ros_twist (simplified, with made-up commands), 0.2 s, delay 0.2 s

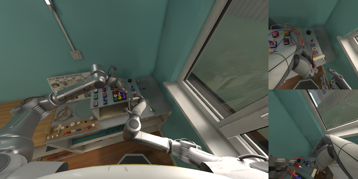R 509 -1 1122, 84 39 -38, 45 -89 9, 11, tips 15 32 134, 17 70 135, 7 47 80, -11 43 71. L 543 60 1143, -39 -69 -61, -79 -9 60, 0, tips 17 -40 134, 18 -61 135, 7 -48 68, -11 -46 60. Base. Head 0 49. Camera 133 2 1635, 66 0 -75, 0 -100 0

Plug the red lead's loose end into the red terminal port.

right_twist: {linear: {x: 0.003, y: -0.013, z: -0.012}, angular: {x: 0.00, y: 0.18, z: 0.09}}
right_gripper: {position: 0.011}
right_thumb: {thumb_x: 0.000, thumb_y: 0.000, thumb_z: 0.000}
right_index: {index_x: 0.000, index_y: 0.000, index_z: 0.000}
right_middle: {middle_x: 0.000, middle_y: 0.000, middle_z: 0.000}
right_ring: {ring_x: 0.000, ring_y: 0.000, ring_z: 0.000}
left_twist: {linear: {x: -0.007, y: 0.030, z: 0.043}, angular: {x: 0.20, y: -0.64, z: -0.30}}
left_gripper: {position: 0.000}
left_thumb: {thumb_x: 0.000, thumb_y: 0.000, thumb_z: 0.000}
left_index: {index_x: 0.000, index_y: 0.000, index_z: 0.000}
left_middle: {middle_x: 0.000, middle_y: 0.000, middle_z: 0.000}
left_ring: {ring_x: 0.000, ring_y: 0.000, ring_z: 0.000}
cmd_vel: {linear: {x: 0.000, y: 0.000}, angular: {z: 0.00}}
head: {pan: 0.00, tilt: 0.00}
